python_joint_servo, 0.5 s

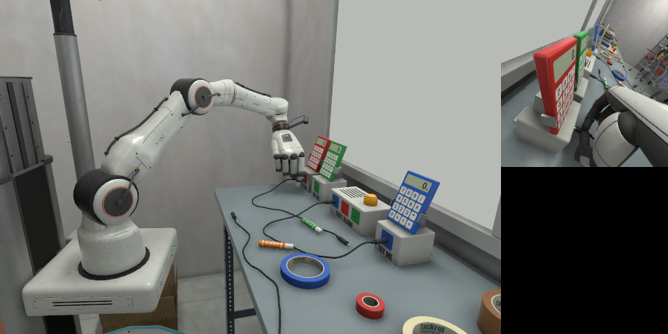R joints -46 44 60 -72 119 95, 595 368 35, 11 1 -99, 10 -99 0, 0, tips 24 54 153, 27 79 156, 9 64 89, -14 61 79, -31 60 72. Torso joints 342. Base. Camera 381 -712 401, 4 96 -27, 100 -4 0
arm.servo_j([-0.809, 0.775, 1.048, -1.250, 2.078, 1.650])
arm.gripper.move(0.000)
arm.move_thumb(0.024, 0.054, 0.153)
arm.move_index(0.027, 0.079, 0.156)
arm.move_middle(0.009, 0.064, 0.089)
arm.move_ring(-0.014, 0.061, 0.079)
arm.move_little(-0.031, 0.060, 0.072)
torso.move(0.342)
base.move(0.000, 0.000, 0.000)

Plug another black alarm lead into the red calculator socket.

arm.servo_j([-0.800, 0.814, 0.985, -1.275, 2.130, 1.638])
arm.move_thumb(0.029, 0.076, 0.140)
arm.move_index(0.030, 0.057, 0.142)
arm.move_ring(-0.014, 0.062, 0.079)
arm.move_little(-0.030, 0.059, 0.073)
